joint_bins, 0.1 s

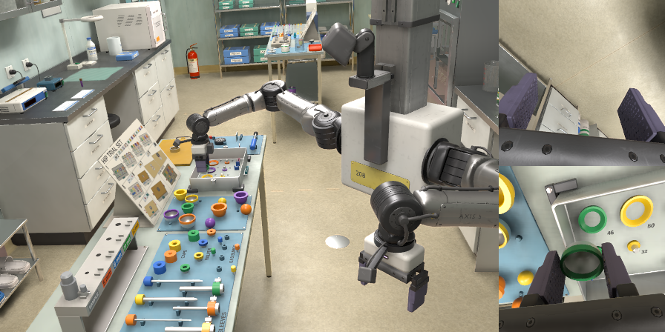R joints 73 109 -84 96 95 -79 32, 258 -703 96, 0 0 -100, -71 -70 0, 45. L joints 116 57 -104 95 105 -97 37, 525 358 264, 0 0 -100, 0 -100 0, 94. Torso joints 291. Base. Camera 1147 779 864, -55 -73 -42, -77 63 -8

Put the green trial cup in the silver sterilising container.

127 127 123 125 129 134 125 95 128 128 128 128 128 128 128 255 128 128 128 128
